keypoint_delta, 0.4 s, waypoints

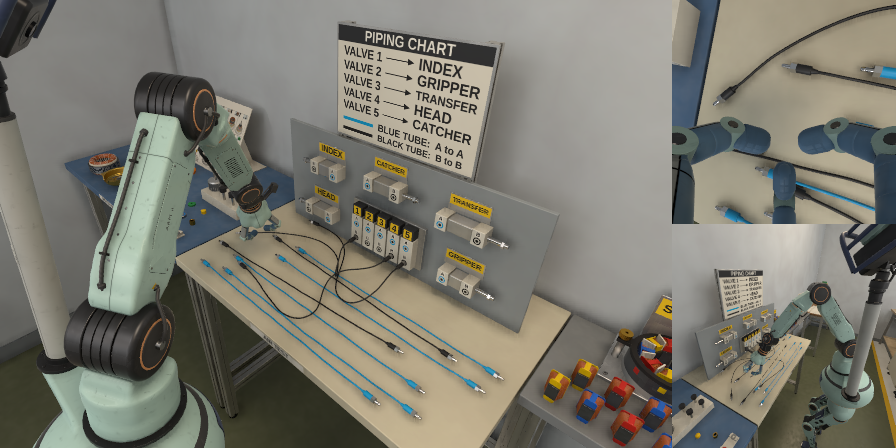R -224 701 1044, -1 86 52, 42 47 -77, 24, tips 0 -20 133, 17 10 133, -17 10 133. Base. Camera 799, 0 55 84, 100 0 0

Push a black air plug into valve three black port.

R460519531403491468425502481t500499500i501500500m500500500 B500500500
